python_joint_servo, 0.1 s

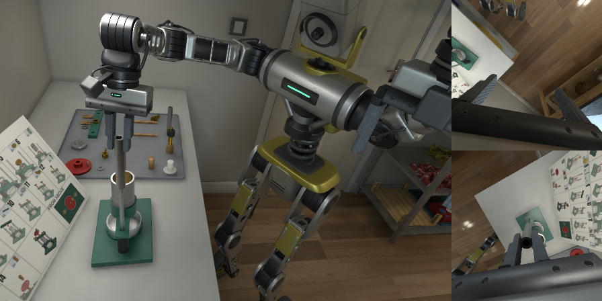R joints 99 15 -76 57 -91 99 -2, 580 -89 364, 12 12 -98, 70 -72 0, 20. L joints -23 139 41 72 132 -109 17, 415 342 535, 0 0 -100, 0 100 0, 110. Torso joints 454. Base. Camera 813 385 739, -62 -53 -57, -72 67 17
right.servo_j([1.730, 0.268, -1.327, 0.990, -1.592, 1.720, -0.036])
right.gripper.move(0.020)
left.servo_j([-0.395, 2.432, 0.724, 1.255, 2.301, -1.898, 0.297])
left.gripper.move(0.110)
torso.move(0.454)
base.move(0.000, 0.000, 0.000)

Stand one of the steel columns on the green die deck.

right.servo_j([1.680, 0.280, -1.342, 1.012, -1.609, 1.676, -0.034])
right.gripper.move(0.012)
left.servo_j([-0.410, 2.442, 0.725, 1.239, 2.302, -1.897, 0.290])
